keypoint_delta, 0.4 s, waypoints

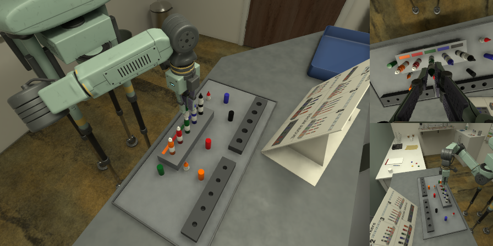R -26 526 486, 0 100 0, 69 0 73, 14. Base. Camera 707, -4 78 62, 100 5 0

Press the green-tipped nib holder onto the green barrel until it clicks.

R500506501504499503495499493 B500500500
